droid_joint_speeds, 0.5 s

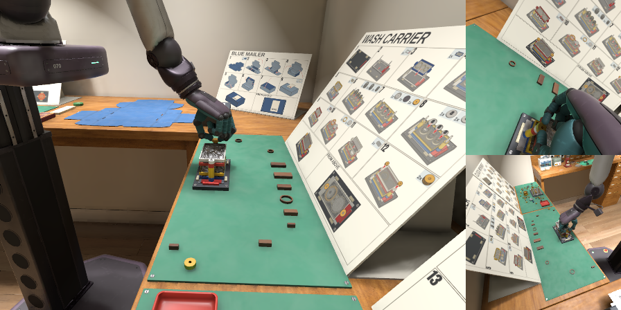R joints 15 52 21 120 18 -28 -33, 503 55 949, -1 0 -100, 99 12 -1, 3, tips 18 33 107, 19 59 109, 7 44 72, -10 41 65, -22 40 58. Torso joints 855. Base. Camera 690 -547 1186, -21 89 -39, 97 24 3

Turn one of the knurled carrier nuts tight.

[0.00, 0.00, 0.00, 0.00, 0.00, 0.00, 0.00, 0.91, -0.016, -0.015, 0.003, 0.009, 0.018, 0.004, 0.000, 0.000, 0.000, 0.000, 0.000, 0.000, 0.000, 0.000, 0.000, 0.000, 0.000, 0.000, 0.000]
